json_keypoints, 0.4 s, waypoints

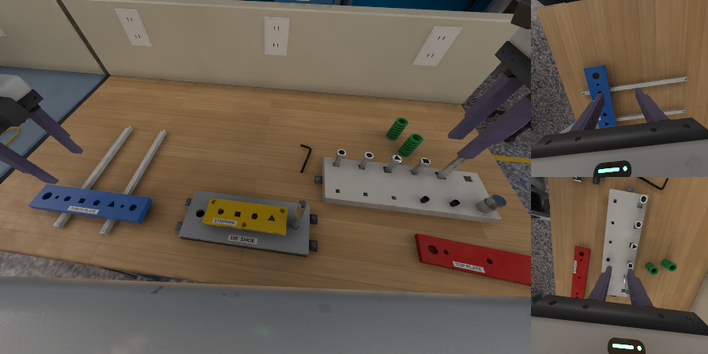R 412 -348 172, -1 0 -100, 100 -10 -1, 36. L 401 461 88, 0 0 -100, 99 -10 0, 73. Camera 141 3 444, 56 2 -83, 4 -100 0
{"right": {"points": [412.8, -348.4, 292.3, 384.0, -345.3, 172.5, 440.0, -350.9, 172.1]}, "left": {"points": [400.4, 461.2, 208.4, 446.7, 456.3, 88.5, 354.5, 466.0, 88.3]}}

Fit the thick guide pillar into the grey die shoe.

{"right": {"points": [440.9, -420.1, 266.5, 413.0, -418.1, 146.5, 469.0, -423.6, 146.6]}, "left": {"points": [400.6, 461.4, 208.4, 446.8, 456.4, 88.4, 354.5, 465.9, 88.3]}}
